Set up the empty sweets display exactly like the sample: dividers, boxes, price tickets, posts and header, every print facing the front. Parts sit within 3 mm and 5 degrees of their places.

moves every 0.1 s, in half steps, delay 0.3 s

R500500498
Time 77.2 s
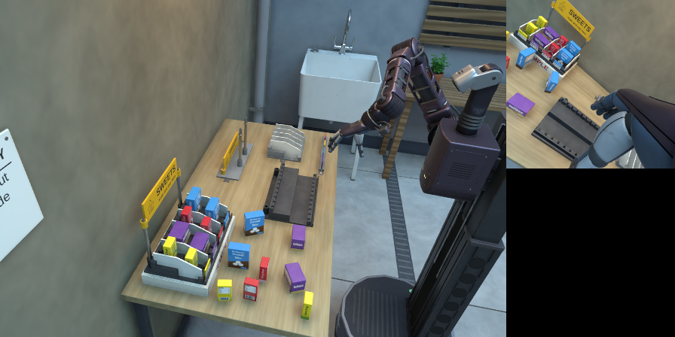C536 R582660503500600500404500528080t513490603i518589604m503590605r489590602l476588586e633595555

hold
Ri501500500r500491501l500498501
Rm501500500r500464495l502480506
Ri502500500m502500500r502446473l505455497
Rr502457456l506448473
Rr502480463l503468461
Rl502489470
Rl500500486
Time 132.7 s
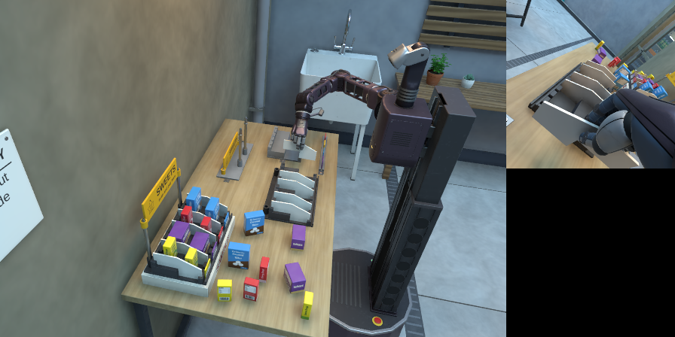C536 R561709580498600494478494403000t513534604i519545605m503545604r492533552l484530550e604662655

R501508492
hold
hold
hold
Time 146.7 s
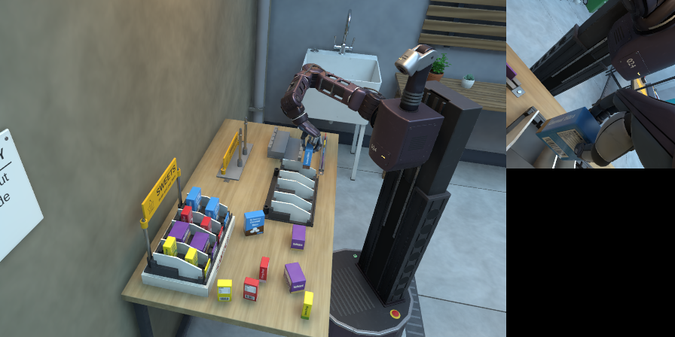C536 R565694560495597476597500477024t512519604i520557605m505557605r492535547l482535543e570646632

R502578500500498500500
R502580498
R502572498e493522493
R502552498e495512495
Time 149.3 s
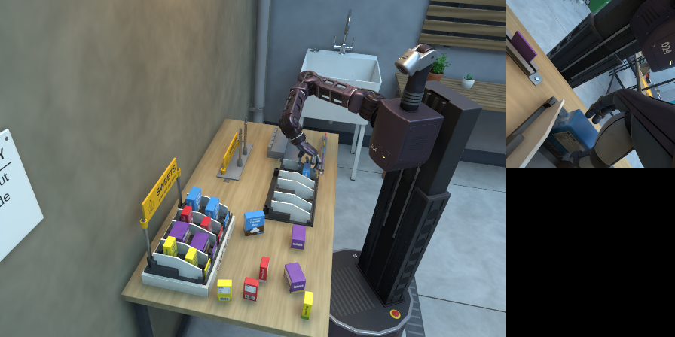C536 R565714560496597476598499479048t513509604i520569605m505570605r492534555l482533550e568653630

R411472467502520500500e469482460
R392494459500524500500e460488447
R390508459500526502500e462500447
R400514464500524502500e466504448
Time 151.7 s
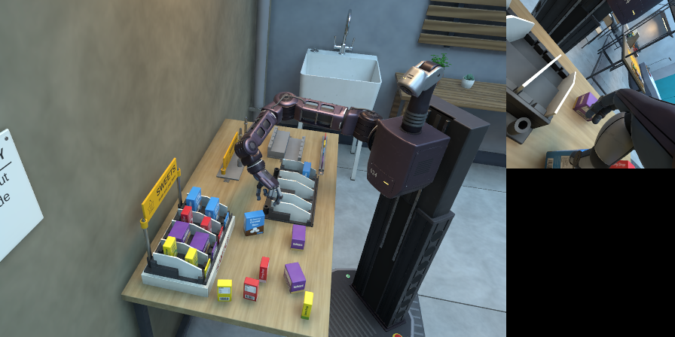C536 R520710488492597477595500467048t513509604i520569605m505570605r492534555l482533550e534652557

B530540525
B525533521
B518524515
B512515510
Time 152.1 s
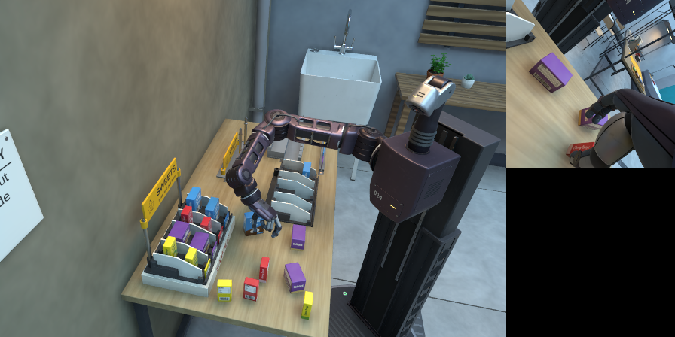C536 R517710453494597477597500476048t513509604i520569605m505570605r492534555l482533550e526652523

B505506504
hold
hold
hold
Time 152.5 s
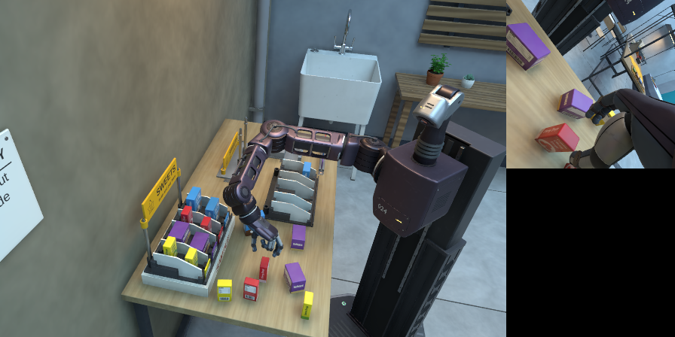C536 R517710440495597477598500479048t513509604i520569605m505570605r492534555l482533550e523652510

hold
hold
hold
hold
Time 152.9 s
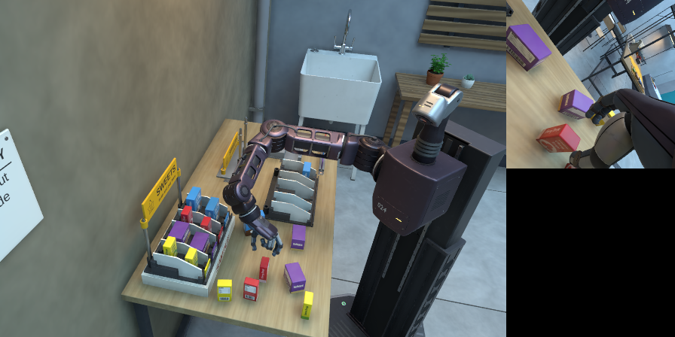C536 R517710441495597476598500479048t513509604i520569605m505570605r492534555l482533550e523652510

R504516497t500506500i500495500m500495500
R505534491
R505552489i500495500m500495500
R505560491t500504500i500495500m500495500
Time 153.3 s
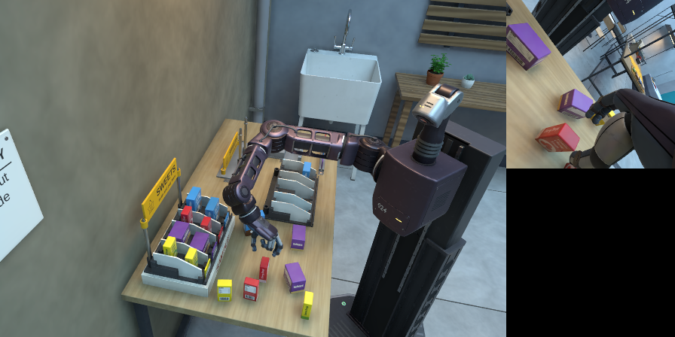C536 R517711440495597476598500479046t513510604i520569605m505569605r492534555l482533550e523652510

R504554497t500504500i500495500m500495500
R504538498i500495500m500495500
R504518500t500504500i500495500m500495500
R502506500t500504500i500495500m500495500
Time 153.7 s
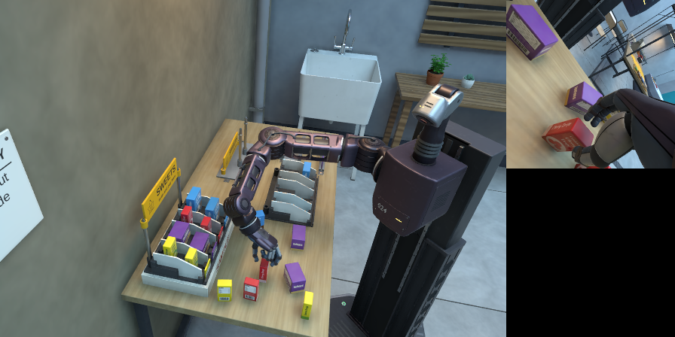C536 R517722439495597477598500479033t513516604i520562605m505562605r492534555l482533550e522658507

Rt500504500i500495500m500495500e500492500
Rt500504500i500495500m500495500
R502498498t500501500i500495500m500495500
Rt500504499i500498499m500498499
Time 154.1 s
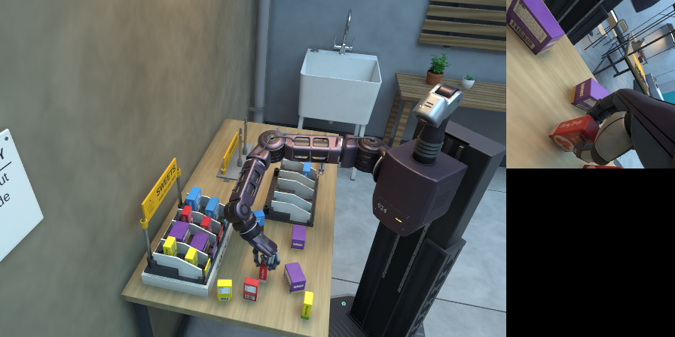C536 R517725439495597476598500479023t513520604i520556605m505556605r492534555l482533550e522659507

Rt501511497i499496498m500496497r500500498l500500499
Rt501519495i499494498m500494497l501500498
Rt501518495i499493498m500493497r500500497
Rt501518495i499491498m500492497l501501498
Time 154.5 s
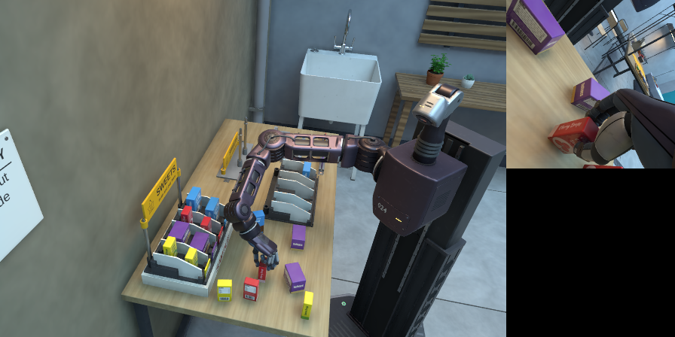C536 R517724439495597476598500479020t513521604i520554605m505554605r492534555l482533550e522659507

Rm499491497r500500498l501500498
Ri499491497r500500498l500500498
Rr500500498l500500498
R502486500
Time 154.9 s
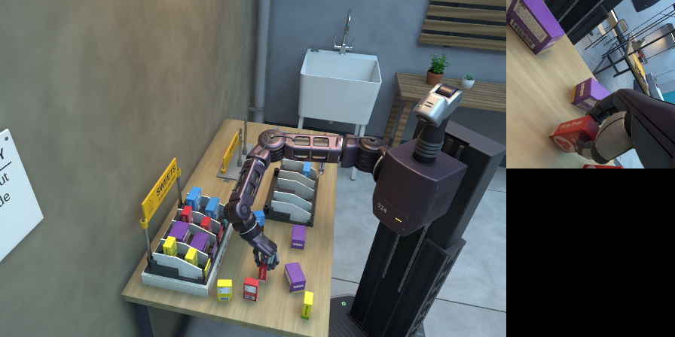C536 R517724439495597476598500479019t513522604i520554605m505554605r492534552l483533547e522659507

R502464500500502500500r500500498l500500498
R501434508500506500500
R497408522500516500500
R491406543500532500500r500501498l500501499e520456571
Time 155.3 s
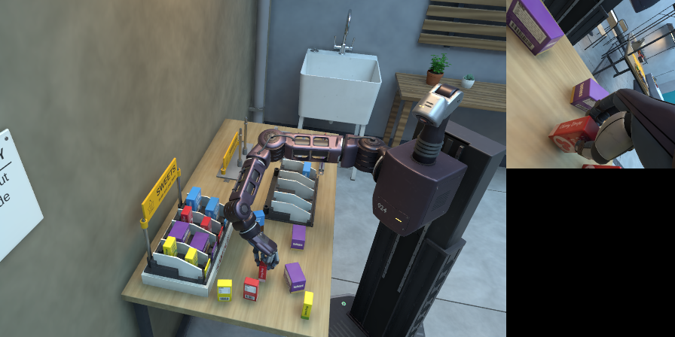C536 R517722439495597476598500478019t513522604i520553605m505554605r492533550l482533545e522657508

R484428567500548500500e533466597
R480454582500560500500e543484608
R477476588500564500500e553504611
R477488588500564500500r499501499l500501499e558512602
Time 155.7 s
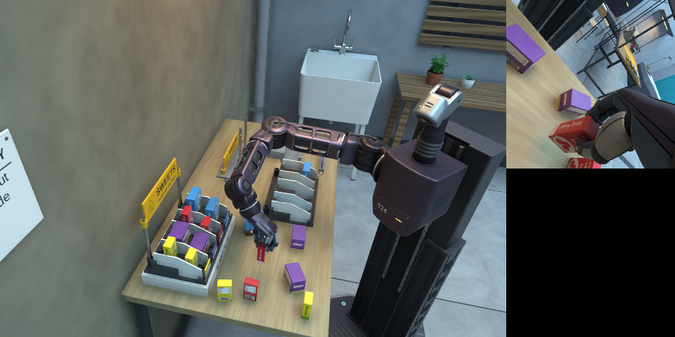C536 R515705447490597478591500459019t513522604i520553605m505554605r492534548l482534544e526650521

R476490586500564500500e563516594
R476492586500564500500e566520585
R476492586500562500500
R476492586500562500500
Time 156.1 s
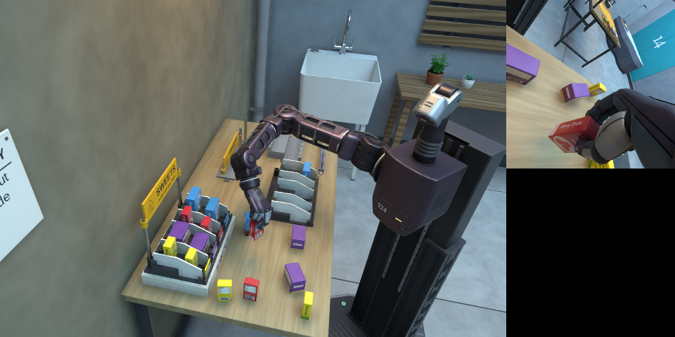C536 R510701466481597484564500423019t513522604i520553605m505554605r491535547l482535543e538651542

R476492586500564500500
R474490585500564500500
R474490585500564498500
R474490585500564498500
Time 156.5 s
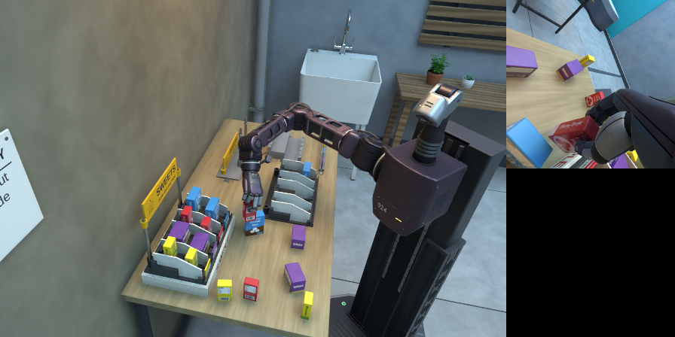C536 R504700484476597494524499403019t513522604i520553605m505553605r491535547l482535543e552656556

R474492585502564500500e555528529
R474492585502564500500
R474492583502564500500
R474492585500564500500
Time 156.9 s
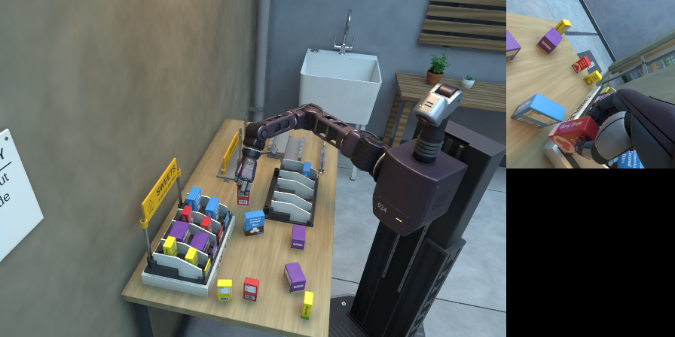C536 R499698502477597504479499402019t513522604i520553605m505553605r491535547l482535543e564661563

R472490585500564500500
R472490585502564500500
R472492585502564500500e512508503
R472494581502562500500
